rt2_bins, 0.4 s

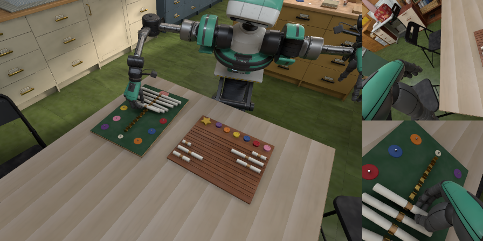R 457 -456 50, -33 10 -94, 92 -21 -34, 11, tips 15 33 125, 24 59 125, 7 59 125, -10 42 56, -22 42 51. L 454 366 318, 0 0 -100, -98 -18 0, 96, tips 15 12 123, 21 -106 124, 4 -106 125, -13 -107 122, -28 -104 102. Base. Camera 1214 -52 760, -69 -17 -70, -26 97 2

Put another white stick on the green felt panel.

0 128 128 115 128 128 128 255 128 128 128 128 128 128 128 128 128 128 128 128 128 128 128 128 128 128 128 128 128 0 128 128 128 128 128 128 128 128 128 128 128 128 128 128 128 128 128 128
